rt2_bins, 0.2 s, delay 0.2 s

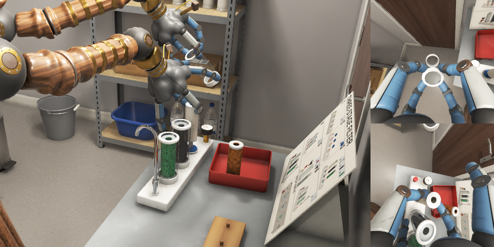R 583 279 1037, 47 44 -77, 69 -72 0, 32, tips 0 -26 178, 116 0 177, 0 25 177, -117 0 177. L 552 500 1126, 56 31 -77, 63 -76 16, 47, tips 0 34 178, 32 1 178, 0 -33 178, -36 0 178. Camera 708 -838 1564, -11 88 -46, 99 15 4

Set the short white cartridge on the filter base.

0 128 128 125 128 128 128 232 128 128 128 128 128 128 128 128 128 128 128 128 128 128 128 128 128 128 213 128 128 128 128 128 128 128 128 128 128 128 128
